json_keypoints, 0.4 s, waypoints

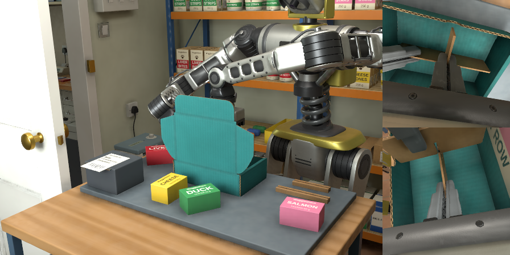R 406 -112 919, -11 70 -71, 99 16 0, 2. L 375 -57 963, 0 0 -100, -17 99 0, 2. Base. Camera 1268 749 1390, -66 -69 -29, -71 70 -4
{"right": {"points": [419.3, -196.4, 1003.6, 394.5, -114.3, 918.9, 416.7, -110.6, 919.0]}, "left": {"points": [374.9, -57.0, 1082.9, 373.0, -46.3, 962.9, 376.6, -68.0, 962.9]}, "base": [0.0, 0.0, 0.000]}

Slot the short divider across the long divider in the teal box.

{"right": {"points": [419.4, -196.6, 1003.8, 395.8, -114.4, 919.1, 415.5, -111.1, 919.1]}, "left": {"points": [374.7, -56.9, 1069.3, 372.9, -47.3, 949.3, 376.2, -67.1, 949.3]}, "base": [-0.1, 0.0, 0.000]}
